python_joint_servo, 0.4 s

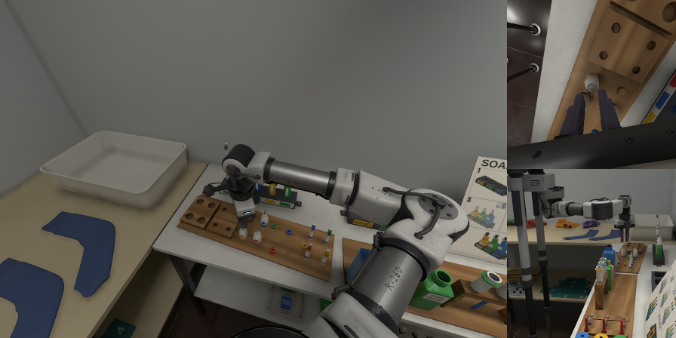R joints 44 93 -89 124 -87 90 -37, 623 120 898, 0 0 -100, 89 45 0, 20. Torso joints 625. Base. Camera 253 16 1426, 75 15 -65, 19 -98 0
arm.servo_j([0.776, 1.616, -1.552, 2.162, -1.526, 1.562, -0.649])
arm.gripper.move(0.020)
torso.move(0.625)
base.move(0.000, 0.000, 0.000)

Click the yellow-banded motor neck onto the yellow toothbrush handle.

arm.servo_j([0.773, 1.586, -1.612, 2.157, -1.583, 1.529, -0.651])
